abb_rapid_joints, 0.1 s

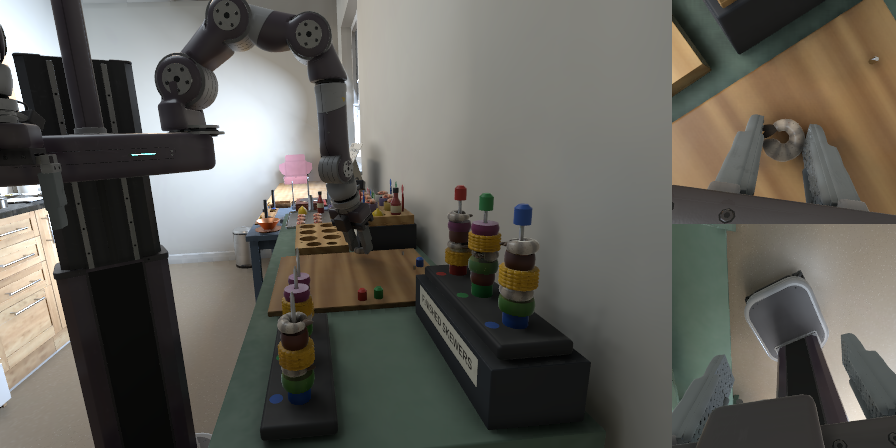R joints -17 7 34 122 0 16 31, 309 -113 231, 0 0 -100, -26 -97 0, 94. L joints 55 45 47 87 -126 22 -3, 216 528 48, -11 38 -92, 96 28 0, 35. Torso joints 888. Base. Camera 921 -23 317, -81 55 -23, 57 82 -4
T_ROB_R: MoveAbsJ [-16.6,7.0,34.5,122.4,0.0,16.1,31.5], vmax, fine, tool0;
T_ROB_R: g_MoveTo 94.0;
T_ROB_L: MoveAbsJ [54.5,44.9,46.8,86.9,-125.5,22.5,-3.2], vmax, fine, tool0;
T_ROB_L: g_MoveTo 35.0;
Set_torso [887.6];
Set_base [0.0,0.0,0.0];

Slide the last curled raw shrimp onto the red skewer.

T_ROB_R: MoveAbsJ [-16.5,7.0,34.5,122.4,0.1,16.1,31.3], vmax, fine, tool0;
T_ROB_L: MoveAbsJ [47.6,38.1,49.3,92.7,-124.3,23.3,-0.5], vmax, fine, tool0;
T_ROB_L: g_MoveTo 32.3;
Set_base [0.1,-0.1,0.0];
